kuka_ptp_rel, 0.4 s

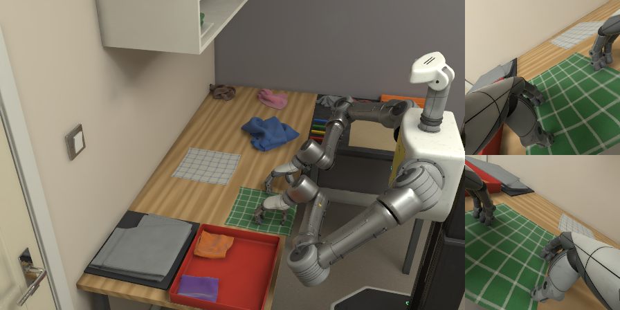R joints 46 58 -79 130 16 -71 96, 538 -158 17, 1 12 -99, 100 1 1, 64, tips 12 11 134, 25 91 135, 7 91 135, -12 92 132. L joints 47 35 -76 123 14 -89 95, 537 23 17, 2 -12 -99, -100 -1 -2, 64, tips 12 -11 134, 25 -91 136, 6 -92 136, -11 -92 132. Torso joints 678. Base. Camera 328 1439 1195, 21 -82 -53, -97 -25 0

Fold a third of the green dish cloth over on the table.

R: PTP_REL {A1 -0.08, A2 0.02, A3 -0.01, A4 0.20, A5 -0.11, A6 -0.16, A7 0.07}
R: GRIP(49.9)
R: SET_thumb({thumb_x -0.1, thumb_y 9.9, thumb_z -0.5})
R: SET_index({index_x 0.0, index_y -7.7, index_z 0.0})
R: SET_middle({middle_x 0.2, middle_y -1.8, middle_z 0.4})
R: SET_ring({ring_x 0.0, ring_y -8.3, ring_z 0.0})
L: PTP_REL {A1 -0.04, A2 0.00, A3 -0.02, A4 0.09, A5 -0.05, A6 -0.08, A7 0.03}
L: GRIP(65.2)
L: SET_thumb({thumb_x 0.0, thumb_y 1.2, thumb_z 0.0})
